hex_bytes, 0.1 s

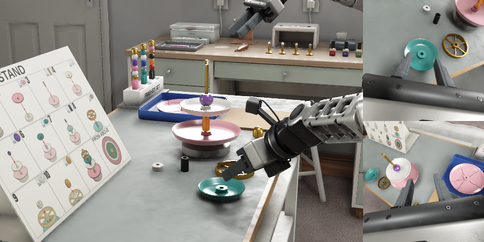R 148 213 1492, -71 64 -29, -37 0 93, 42. L 109 421 1029, -52 64 56, 73 0 68, 46. Base. Camera 484, 0 30 96, 100 0 0

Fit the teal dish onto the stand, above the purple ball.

8008008008008008009E87E37FB823800800800940800800800
